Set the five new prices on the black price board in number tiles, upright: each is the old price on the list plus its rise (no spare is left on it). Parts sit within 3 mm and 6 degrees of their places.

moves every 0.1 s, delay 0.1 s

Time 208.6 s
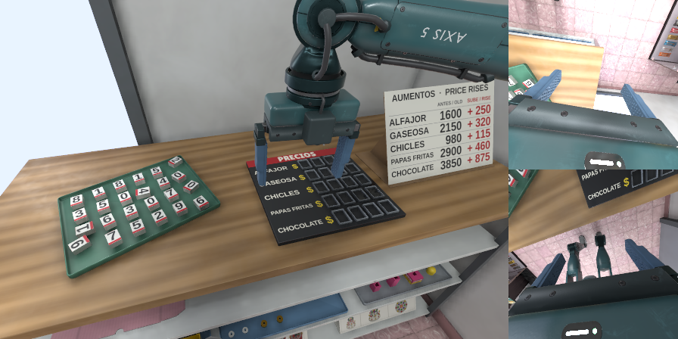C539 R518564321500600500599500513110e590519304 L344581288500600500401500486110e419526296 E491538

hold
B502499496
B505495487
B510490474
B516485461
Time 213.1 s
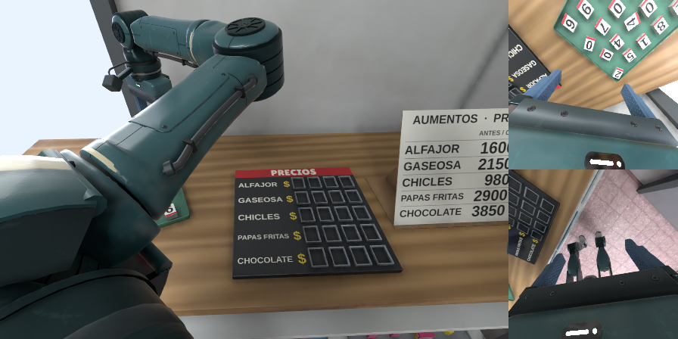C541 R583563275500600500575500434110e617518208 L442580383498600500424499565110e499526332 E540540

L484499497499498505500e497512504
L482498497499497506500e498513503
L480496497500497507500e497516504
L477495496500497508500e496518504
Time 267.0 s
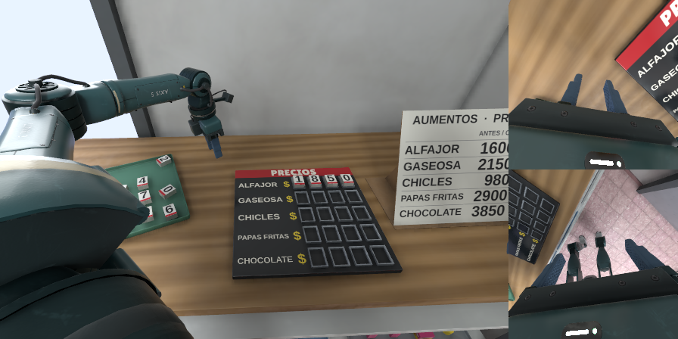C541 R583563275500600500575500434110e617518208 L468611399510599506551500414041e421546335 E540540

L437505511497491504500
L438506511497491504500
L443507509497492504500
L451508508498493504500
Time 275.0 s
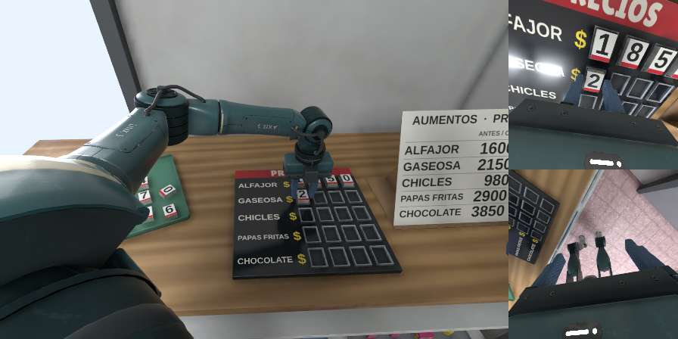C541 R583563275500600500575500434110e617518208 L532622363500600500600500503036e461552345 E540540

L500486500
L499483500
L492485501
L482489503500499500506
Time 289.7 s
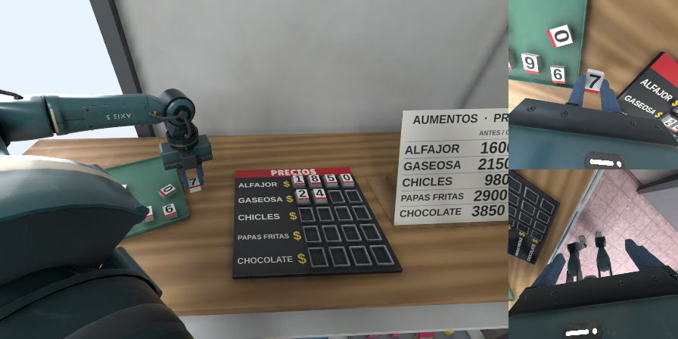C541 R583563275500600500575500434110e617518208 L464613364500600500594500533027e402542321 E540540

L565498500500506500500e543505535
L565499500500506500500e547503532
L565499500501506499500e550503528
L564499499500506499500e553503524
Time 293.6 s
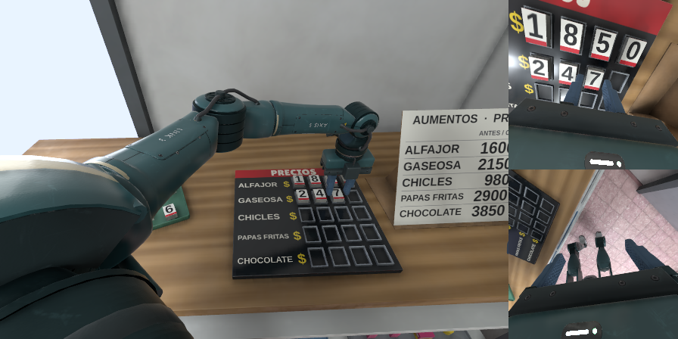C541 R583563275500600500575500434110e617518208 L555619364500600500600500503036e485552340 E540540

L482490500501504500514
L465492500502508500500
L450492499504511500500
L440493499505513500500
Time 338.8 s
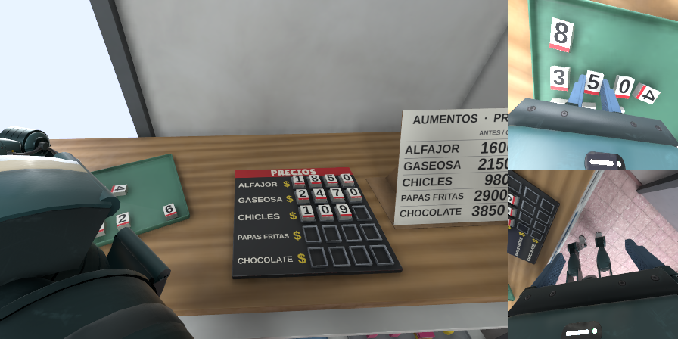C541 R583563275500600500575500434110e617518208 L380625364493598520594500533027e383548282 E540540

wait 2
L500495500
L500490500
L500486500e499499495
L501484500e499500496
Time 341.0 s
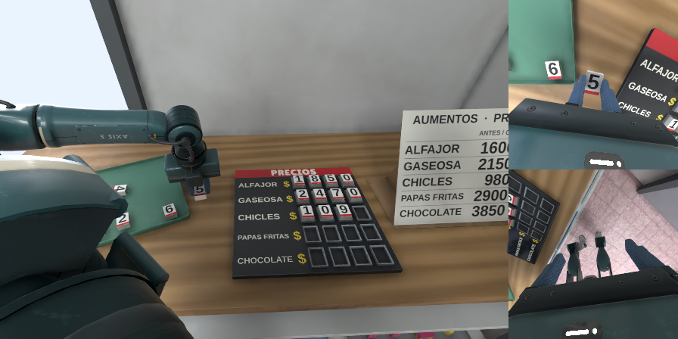C541 R583563275500600500575500434110e617518208 L469612357496598521598500519027e400543319 E540540

Re500500500 L564500495500503500500e553494542
L565499496500503499500
L564498496500503499500
L564499495500503499500
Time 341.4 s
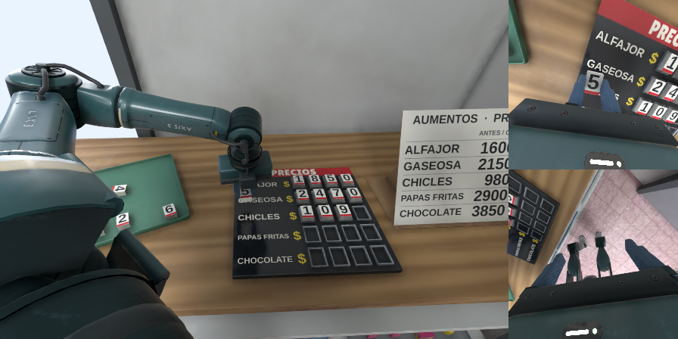C541 R583563275500600500575500434110e617518208 L497612355497598521599500514027e423541337 E540540

L565500495500504499500
L565501495500504500500e563499513
L565502495500503500500e563500507
L564503496500503499500e562502501
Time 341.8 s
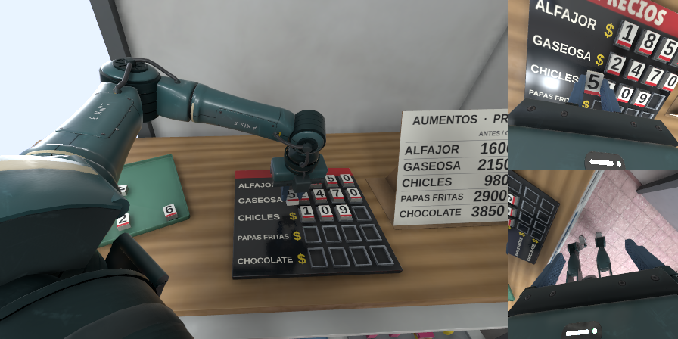C541 R583563275500600500575500434110e617518208 L526613353498598521600500510027e451541345 E540540

L564504496500503499500
L563504496500504499500
L559505496
L552506497501503500500
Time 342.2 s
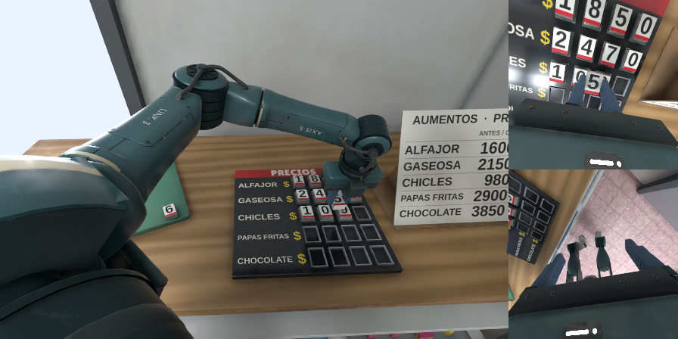C541 R583563275500600500575500434110e617518208 L553615351499598520600500505027e479543343 E540540

L536506498
L521506500
L509503502500501499500
L503501501
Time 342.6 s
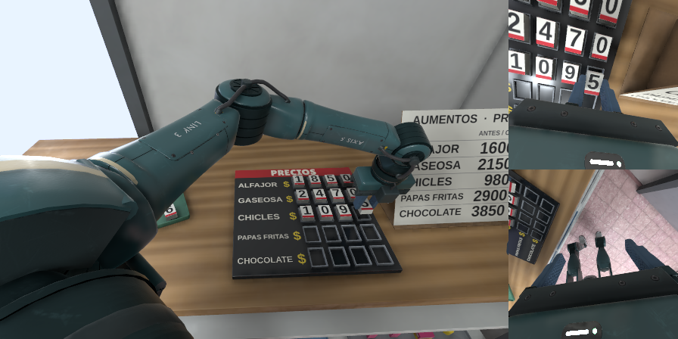C541 R583563275500600500575500434110e617518208 L568617350499598521600500503027e495546336 E540540

hold
hold
L498503501500499500500
L498506502
L499509502
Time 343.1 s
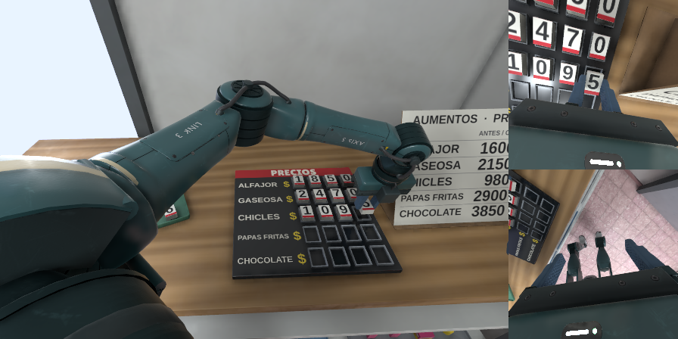C541 R583563275500600500575500434110e617518208 L568618350500598521600500503027e495547336 E540540

L500509501
L500508500
L500507500
L500507500
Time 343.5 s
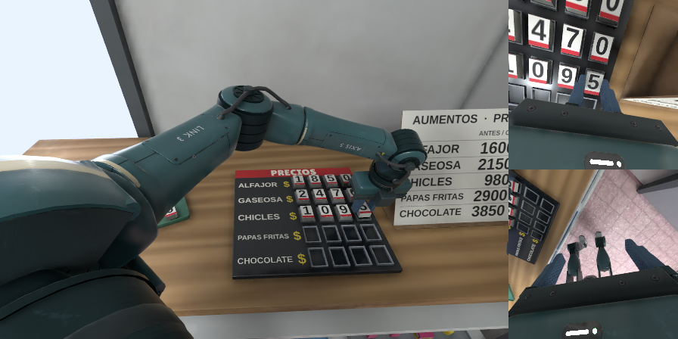C541 R583563275500600500575500434110e617518208 L567621350499598521600500503027e496549336 E540540

L499506500
L499504500
hold
hold
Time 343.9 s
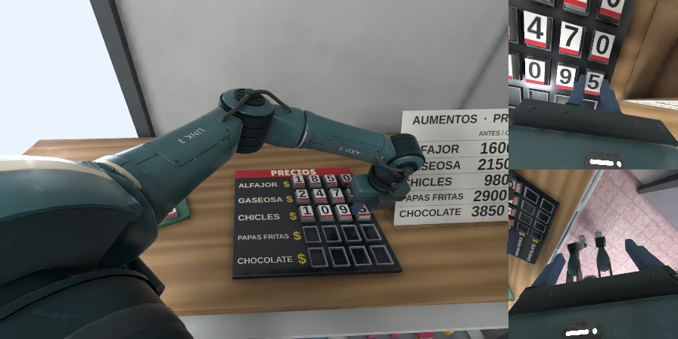C541 R583563275500600501575500434110e617518208 L568623350500598521600500503027e496550335 E540540

L499501500500500500510
L499500500500500500509
hold
L500499500
L500495500
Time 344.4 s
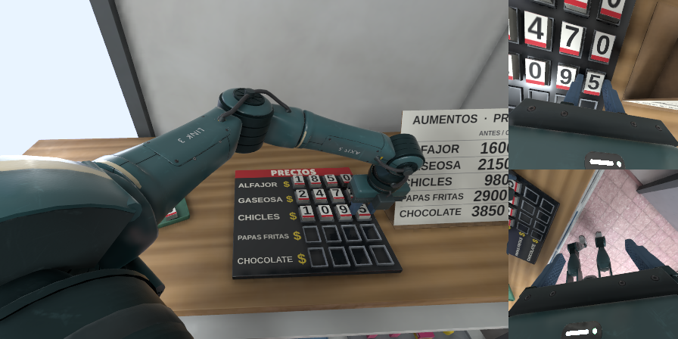C541 R583563275500600500575500434110e617518208 L567623350500598521600500503036e496549335 E540540

L500489500
L500485500
L499484500
L492486501499499500500
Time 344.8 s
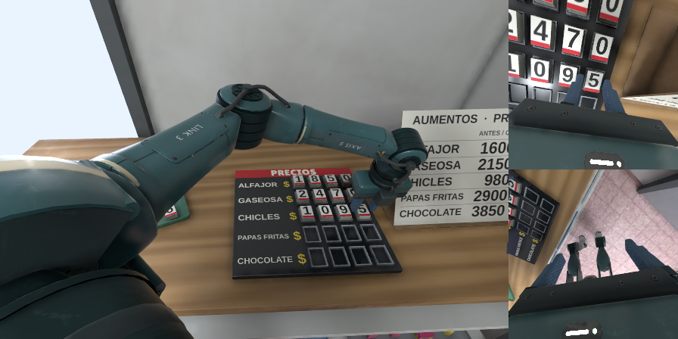C541 R583563275500600500575500434110e617518208 L567619350500598521600500503036e495547336 E540540

L482491501499499500506
L466493501499498500500
L451494501498497500500
L442494501498497500500e445491515
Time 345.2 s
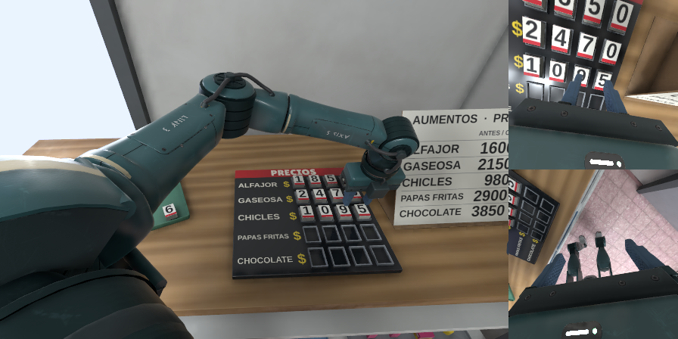C541 R583563275500600500575500434110e617518208 L559614350499598520600500505042e487544340 E540540

L438495501498497500500e440491511
L437495501497496500500e438494506
Re499499500 L436497501497496501500e438496500
L436498501497497501500e438498495
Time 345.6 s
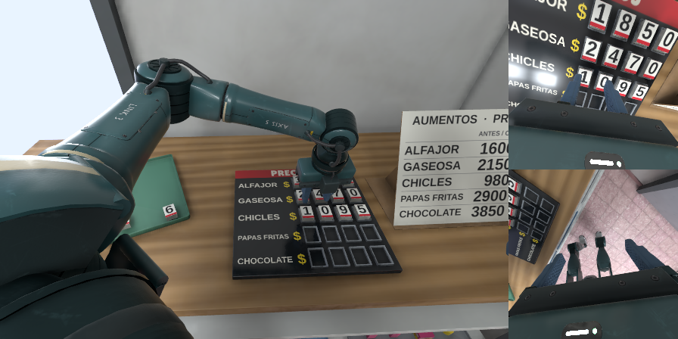C541 R583563275500600500575500434110e617518208 L533612351499599517600499510042e461541345 E540540

Re500502500 L436499501497497500500e438499489
L437500501498496500500
L437501501498496501500
L437500502498497501500
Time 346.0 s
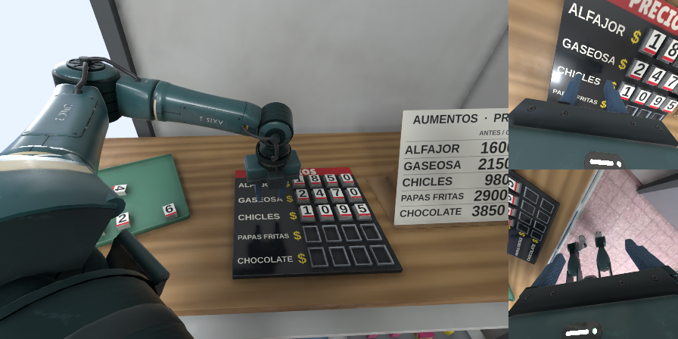C541 R583563274500600500575500434110e617518208 L505611352499599513599499515042e433540341 E540540

L436501501497497500500
L436501501497496500500
L437501501498496500500
L437500501498496500500
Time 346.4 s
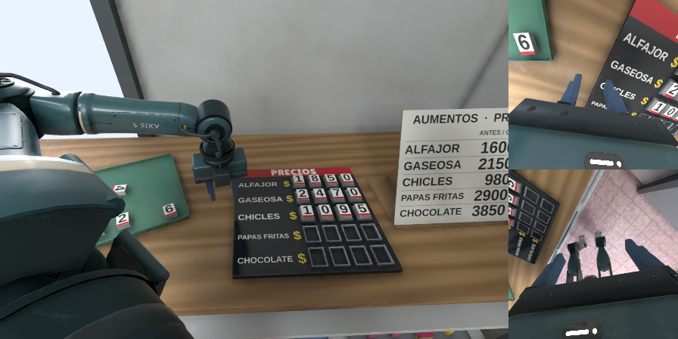C541 R583562275500600500575500434110e617517208 L478611352499600510598499520042e408542327 E540540

L437500501498497500500
L437501501498497501500
L437501501498496501500e477504456
L438503501498496500500e481507457
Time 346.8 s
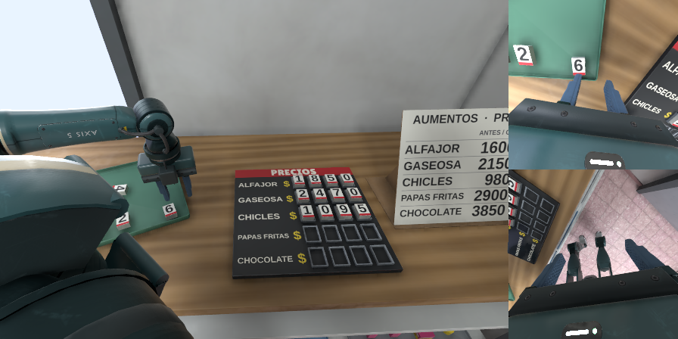C541 R583562275500600500575500434110e617517208 L450611353499600507597499525042e391543306 E540540

L438505501498497500500
L437506501498497500500
L438506501498496500500
L443506501498497500500e496502482
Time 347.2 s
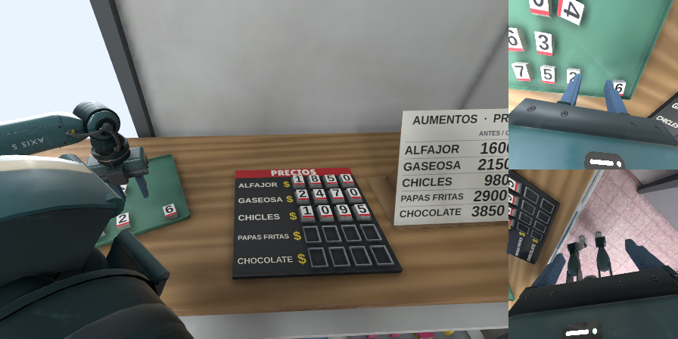C541 R583563275500600500575500434110e617518208 L423613353500600503595499530042e384545289 E540540

L451506501498497500500e497503486
L465507500e499502494
L479507500e500502498
L490504501500499500500
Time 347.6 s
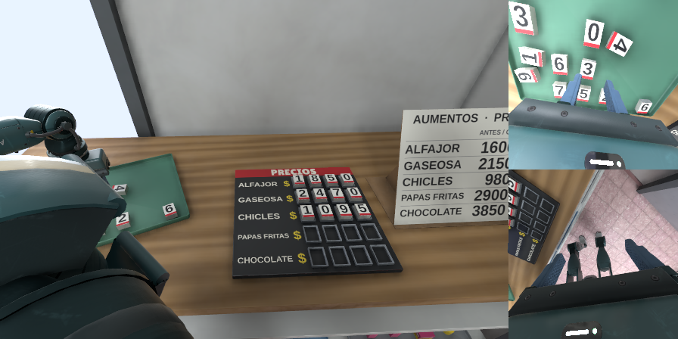C541 R583562275500600500575500434110e617517208 L401616354500600500594500534042e383545283 E540540

hold
hold
hold
L501505500
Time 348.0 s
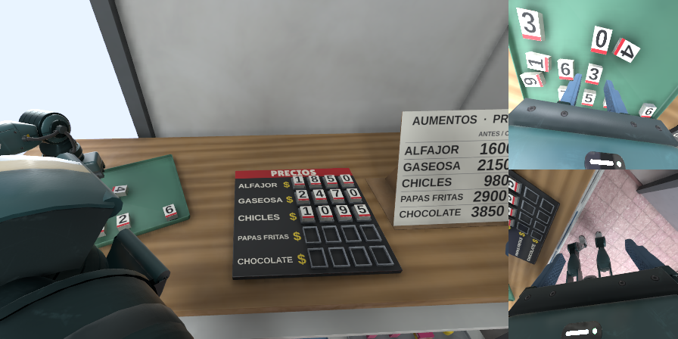C541 R583563275500600500575500434110e617518208 L399618354501600500594499535042e383546283 E540540

L501510500
L501513500
L501514500
L500512500
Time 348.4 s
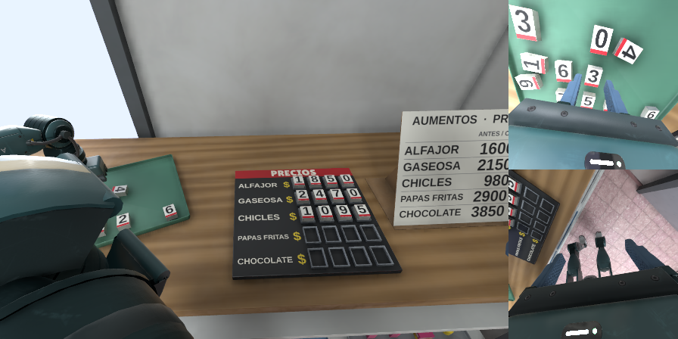C541 R583563275500600500575500434110e617518208 L399621354500600500594500535042e383546284 E540540

L500509500
L500506500
L500504500
hold
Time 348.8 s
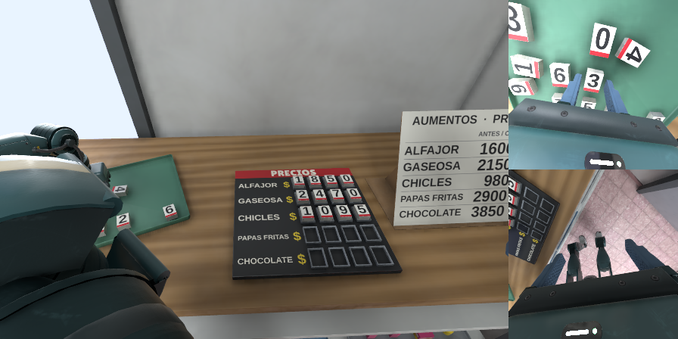C541 R583563275500600500575500434110e617518208 L399626354500600500594500535042e383547285 E540540

hold
L500500500500500500460
L500500500500500500460
L500500500500500500460
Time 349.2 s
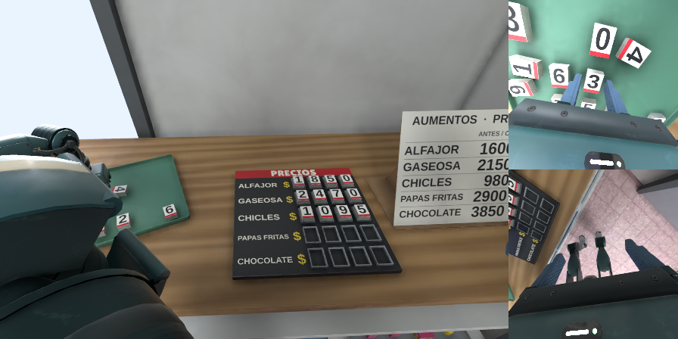C541 R583563275500600500575500434110e617518208 L399626354500600500594500535037e383547285 E540540

L500500500500500500467
hold
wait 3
L500495500
L500490500
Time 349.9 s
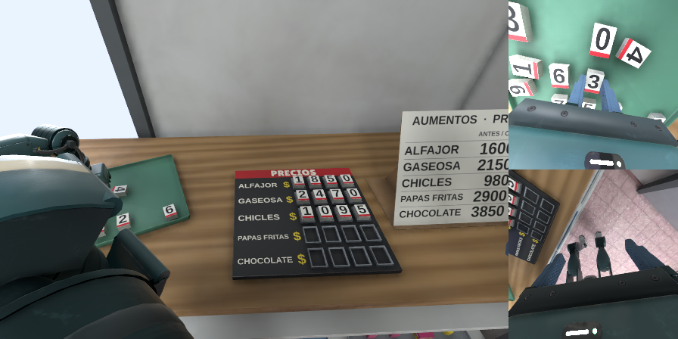C541 R583563275500600500575500434110e617518208 L399626354500600500594500535027e383547285 E540540

L500486500e499501496
L502484499
L508486499
L516490498500501500500
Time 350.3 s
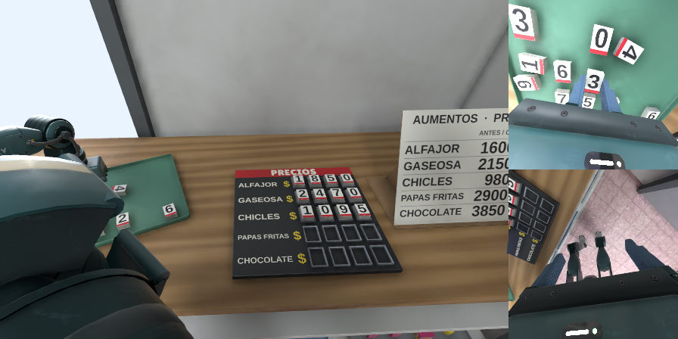C541 R583563275500600500575500434110e617518208 L400620354500600500594499535027e383546283 E540540

L532492495500502500500
L547492493500503500500e502499509
L556492493500504500500e503502514
L559492492499505500500e505502521
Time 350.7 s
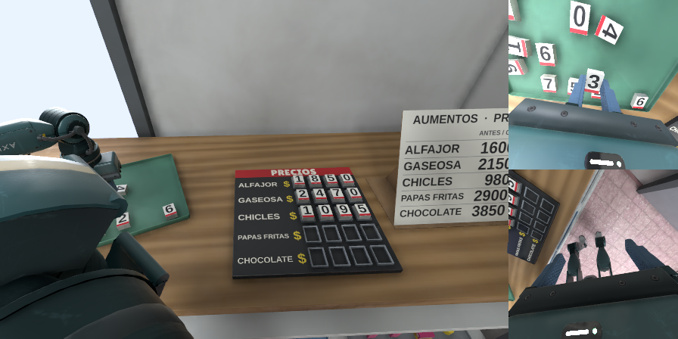C541 R583563275500600500575500434110e617518208 L413616352500600501594500533027e383545285 E540540

L560494491499505499500
L559496492500504499500
L559498492500504499500
L560498491500504499500
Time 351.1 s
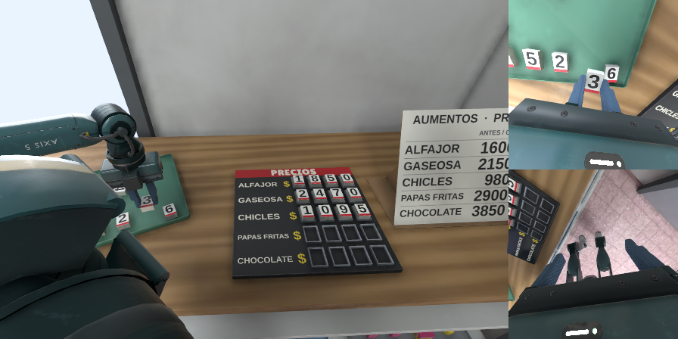C541 R583563275500600500575500434110e617517208 L439613348500600500597500526027e386544296 E540540

L560499491500504500500
L560499491499505500500
L560499491499505499500
L560499491500504499500
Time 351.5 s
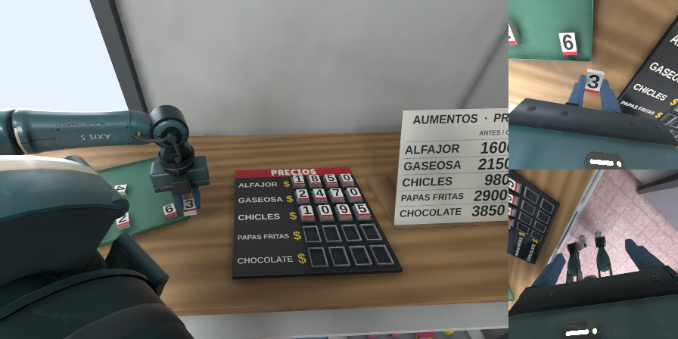C541 R583563275500600500575500434110e617517208 L465612344499600500598501520027e398543316 E540540

L559498491500504499500e546495543
L559498492500504499500e551494540
L560500492500504499500e556495533
L560502491500505500500e559498530
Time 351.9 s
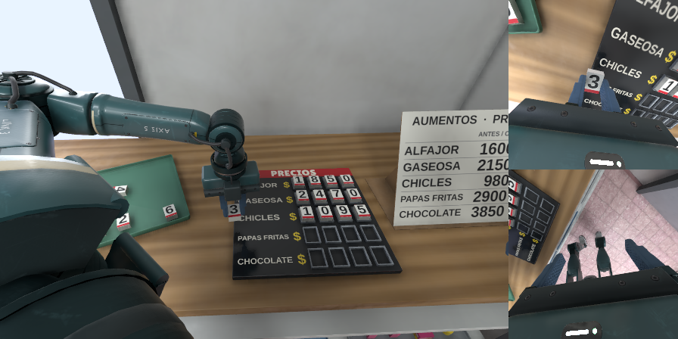C541 R583563275500600500575500434110e617518208 L491612340500600500599500513027e418542334 E540540

L560503491500505500500e560498523
L558504491500504499500
L554505492500504499500
L547506493500504499500
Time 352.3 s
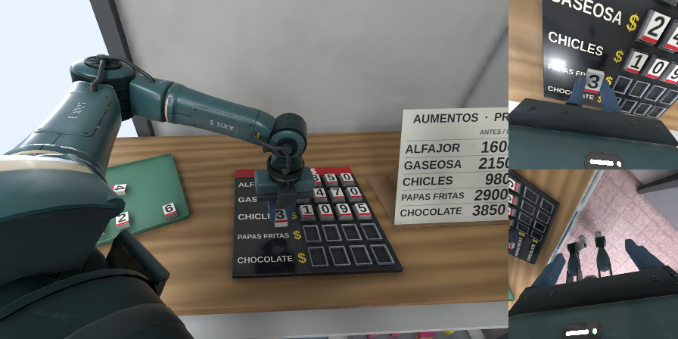C541 R583562275500600500575500434110e617517208 L517612336500600500600500507027e445540344 E540540

L534507495
L520507497500501499500
L509504499
hold
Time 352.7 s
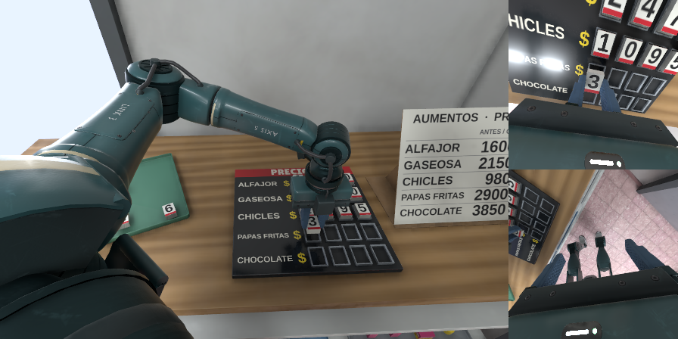C541 R583562275500600500575500434110e617517208 L532615333500600500600500503027e461542345 E540540

hold
hold
hold
L498504500
L498508500
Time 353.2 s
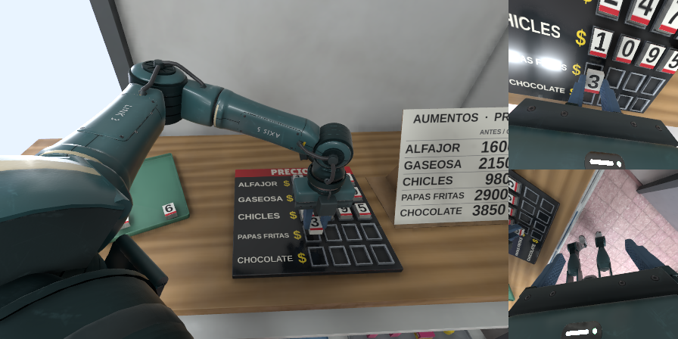C541 R583562275500600500575500434110e617517208 L533616333501600500600499503027e462542345 E540540

L499510500
L500510500
L500510500
L500509500
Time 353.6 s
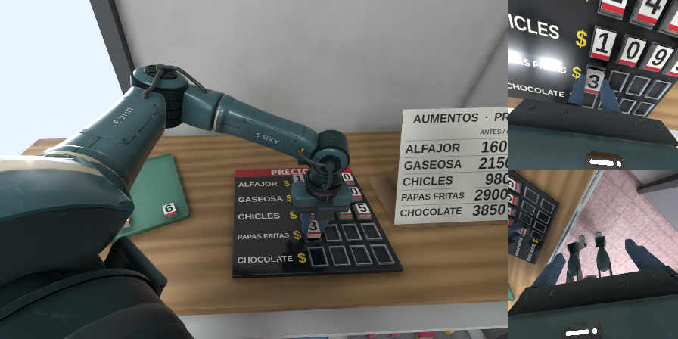C541 R583562275500600500575500434110e617517208 L533619333501600500600499503027e462544345 E540540

L500508500
L499507500
L499504501
hold
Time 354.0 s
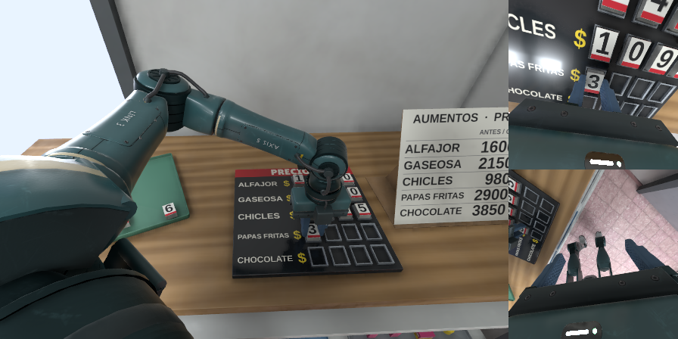C541 R583562275500600501575500434110e617517208 L533622334501600501600499503027e462545345 E540540

hold
L499503500500500500510
L499501500500500500509
hold
L501498500
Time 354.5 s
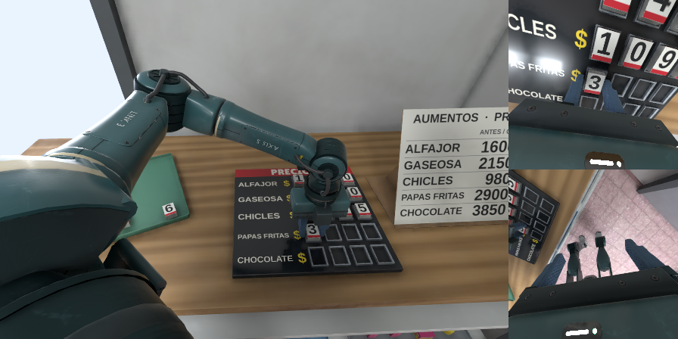C541 R583562275500600500575500434110e617517208 L532623333501600501600499503036e462545345 E540540

L501494500
L500490501
L500486501
L499484500e499490500
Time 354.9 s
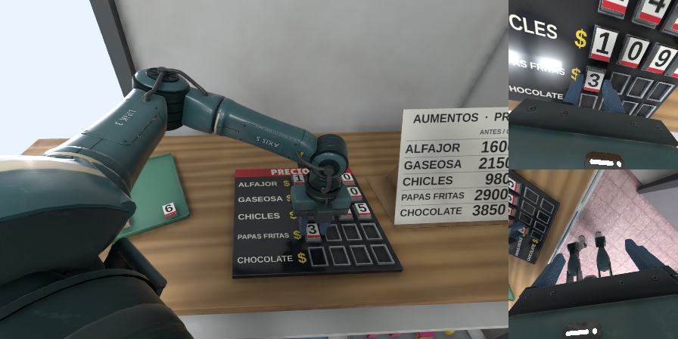C541 R583562275500600500575500434110e617517208 L533620334501600501600499503036e462544345 E540540

L492487500
L482491502500499500506
L466494505500498501500
L452494508500497501500
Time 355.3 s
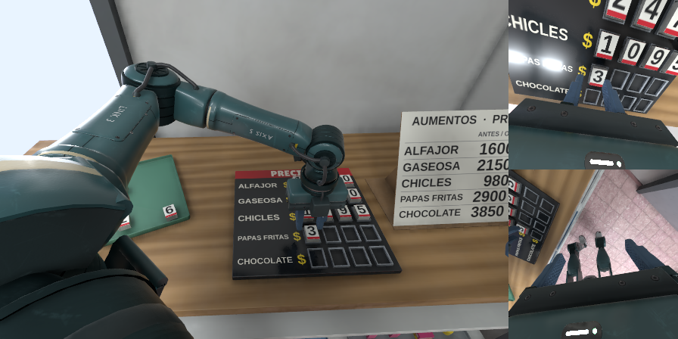C541 R583564275500600500575500434110e617518208 L529616334501600501600499503038e457542345 E540540

L443494508500496500500
L439494508500496500500
L438495509500496500500
L438496509499496501500
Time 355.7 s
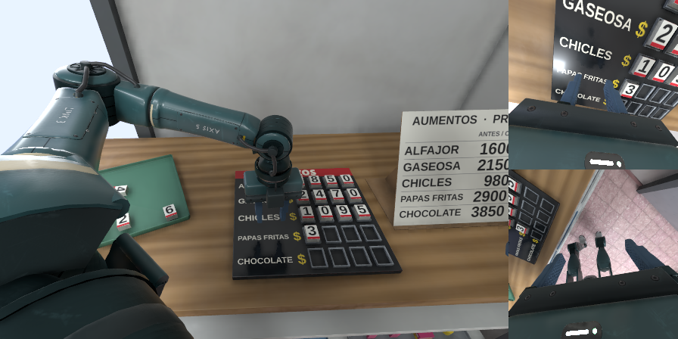C541 R583563275500600500575500434110e617518208 L505613338501600501600499509042e432542341 E540540

L438497509500495501500
L438499509500495501500
L438500509500496501500e453505454
L438500509500496501500e459508450
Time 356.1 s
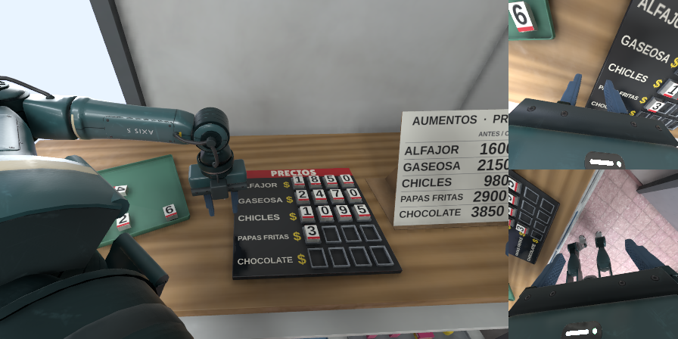C541 R583563275500600500575500434110e617518208 L478612342501600500599499516042e406542325 E540540

L439500508500496501500
L439500509500496500500
L437501509500495501500
L437501509500495501500e483502459
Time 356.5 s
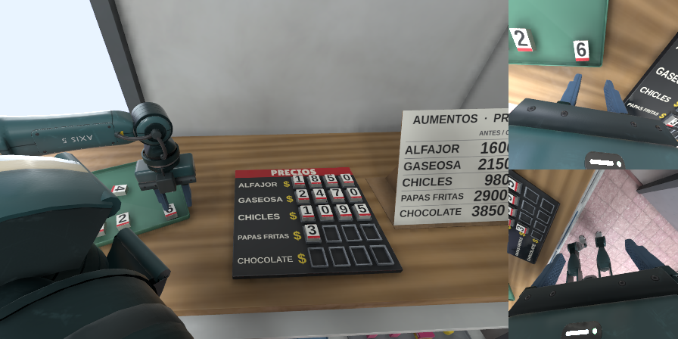C541 R583563275500600501575500434110e617518208 L451611345501600500598499522042e390545304 E540540

L438500509500496501500e487503463
L438500508500496501500e491504468
L439500508500496501500e494502475
L439501509500496500500e496500481
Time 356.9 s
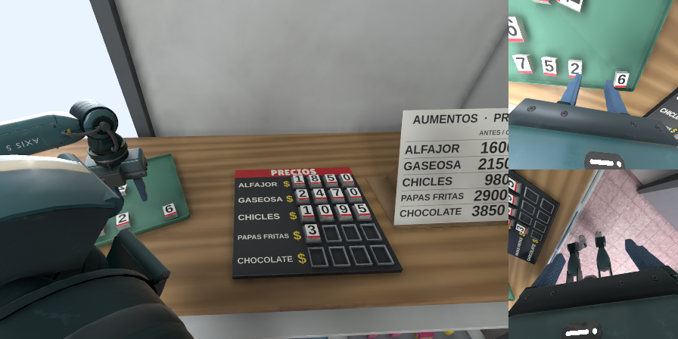C541 R583563275500600501575500434110e617518208 L424611349501600500596500528042e384546287 E540540

L438503509500496501500e497500485
L438504509501495501500e499502493
L438505509501495501500e500502499
L439506508500496501500e501502504
